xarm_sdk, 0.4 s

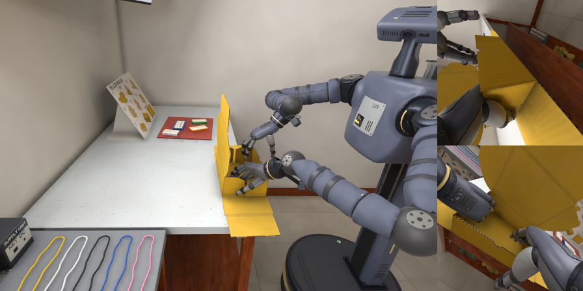R 475 -34 885, -2 0 -100, 100 5 -2, 94, tips 15 -7 124, 21 102 125, 4 101 125, -13 102 122, -27 98 105. L 568 117 825, 70 15 -70, -13 99 8, 13, tips 13 -39 124, 21 -82 129, 8 -52 122, -12 -65 121, -28 -75 109. Base. Camera 685 814 1326, -5 -90 -43, -100 4 4
right.set_servo_cartesian([475.3, -34.4, 885.0, -179.1, 0.0, 93.1])
right.set_gripper_position(828)
right.move_thumb(15.0, -7.2, 124.2)
right.move_index(21.0, 101.6, 125.3)
right.move_middle(3.9, 101.1, 125.1)
right.move_ring(-12.5, 101.8, 121.7)
right.move_little(-27.5, 98.4, 105.4)
left.set_servo_cartesian([567.9, 116.6, 825.0, 173.7, 45.1, -176.9])
left.set_gripper_position(114)
left.move_thumb(13.5, -39.1, 123.8)
left.move_index(20.9, -82.3, 129.2)
left.move_middle(7.8, -51.7, 121.9)
left.move_ring(-12.5, -65.2, 121.4)
left.move_little(-28.1, -75.5, 108.8)
base.move(0.0, 0.0, 0.0)

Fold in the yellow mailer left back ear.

right.set_servo_cartesian([464.3, -66.6, 934.0, -180.0, -0.1, 97.6])
right.set_gripper_position(829)
right.move_thumb(15.1, -7.3, 124.2)
right.move_index(21.3, 101.8, 125.6)
right.move_middle(3.7, 100.6, 125.0)
right.move_ring(-12.5, 102.0, 121.7)
right.move_little(-27.8, 100.7, 104.0)
left.set_servo_cartesian([568.7, 120.4, 809.6, 173.1, 45.2, -177.1])
left.set_gripper_position(0)
left.move_thumb(17.4, -56.9, 116.6)
left.move_index(19.4, -87.5, 128.1)
left.move_middle(5.5, -40.6, 116.1)
left.move_ring(-12.5, -65.3, 121.3)
left.move_little(-28.0, -75.5, 108.8)
